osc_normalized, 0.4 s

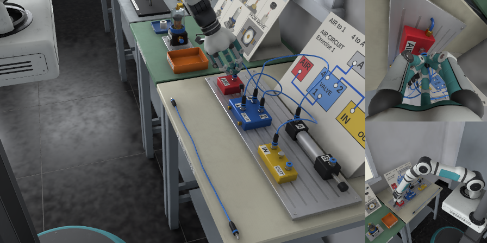R 685 235 84, 45 -26 -86, 75 -41 52, 9, tips 0 -10 143, 10 -3 142, 9 9 144, -10 10 144, -11 -4 143. Base. Camera 206 -770 771, 22 74 -64, 96 -29 0

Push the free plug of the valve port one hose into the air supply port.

[-0.002, -0.001, 0.002, 0.000, 0.000, 0.000, 0.82, 0.000, -0.070, 0.028, 0.084, -0.028, 0.043, 0.055, 0.078, 0.048, -0.063, 0.078, 0.047, -0.090, -0.029, 0.048, 0.000, 0.000, 0.000]
